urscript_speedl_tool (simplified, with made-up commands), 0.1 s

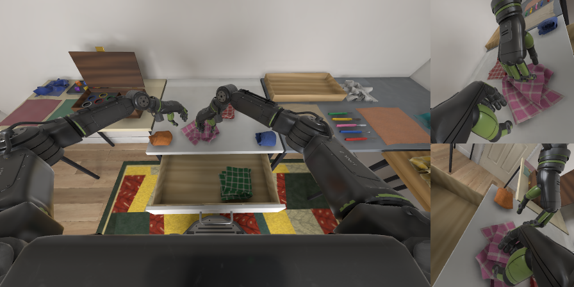R -39 535 448, 11 99 -2, -98 11 18, 32, tips 15 23 124, 21 70 125, 4 71 125, -13 71 122, -27 73 109. L -171 517 491, 8 99 7, -76 11 -64, 30, tips 15 -24 124, 21 -69 125, 4 -70 125, -13 -70 122, -28 -72 109. Base. Head 0 55. Camera 1363, 0 82 57, 100 0 0

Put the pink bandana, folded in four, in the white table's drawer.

right: speedl(in_tool([0.004, 0.007, 0.037, 0.00, 0.00, 0.00]), a=5)
right: rq_move(170)
right: set_thumb([0.000, 0.000, 0.000])
right: set_index([0.000, 0.000, 0.000])
right: set_middle([0.000, 0.000, 0.000])
right: set_ring([0.000, 0.000, 0.000])
right: set_little([0.000, 0.000, 0.000])
left: speedl(in_tool([0.000, 0.000, 0.000, 0.00, 0.00, 0.00]), a=5)
left: rq_move(175)
left: set_thumb([0.000, 0.000, 0.000])
left: set_index([0.000, 0.000, 0.000])
left: set_middle([0.000, 0.000, 0.000])
left: set_ring([0.000, 0.000, 0.000])
left: set_little([0.000, 0.000, 0.000])
set_base([0.000, 0.000, 0.00])
set_head([0.00, 0.00])
